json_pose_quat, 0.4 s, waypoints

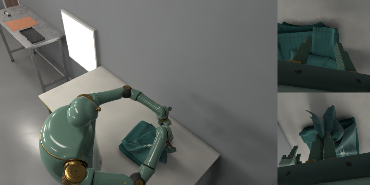R 554 1 310, 20 18 -96, -71 -65 -27, 5. L 614 266 185, 25 17 -95, 56 -83 0, 48. Base. Camera 268 -759 1496, 9 73 -68, 100 -7 5
{"right": {"position": [0.554, 0.001, 0.310], "rotation": [0.126, -0.907, 0.397, -0.056], "gripper": 0.005}, "left": {"position": [0.614, 0.266, 0.185], "rotation": [0.043, -0.945, -0.288, -0.146], "gripper": 0.048}, "base": [0.000, 0.000, 0.000]}

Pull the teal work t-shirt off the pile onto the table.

{"right": {"position": [0.554, 0.001, 0.311], "rotation": [0.126, -0.907, 0.398, -0.056], "gripper": 0.002}, "left": {"position": [0.630, 0.254, 0.160], "rotation": [0.043, -0.945, -0.288, -0.145], "gripper": 0.044}}
